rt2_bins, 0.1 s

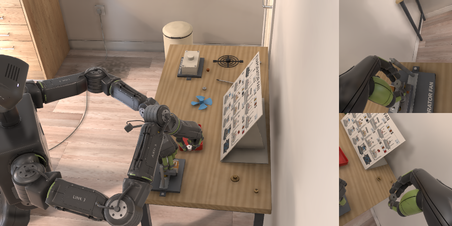R 554 -233 1148, 0 0 -100, 100 8 0, 11, tips 14 35 125, 24 61 125, 6 61 125, -10 43 56, -22 42 51. L 498 -102 954, 0 -1 -100, -16 99 -1, 26, tips 19 -27 124, 23 -67 125, 6 -68 125, -10 -42 58, -22 -40 53. Base. Camera 192 -1201 2193, 23 72 -65, 93 -35 -7

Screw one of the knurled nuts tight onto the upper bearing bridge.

0 128 128 128 128 128 128 255 128 128 128 128 128 128 128 128 128 128 128 128 128 128 128 128 128 128 128 128 128 181 128 127 128 128 128 128 128 128 128 128 128 128 128 129 128 128 128 128
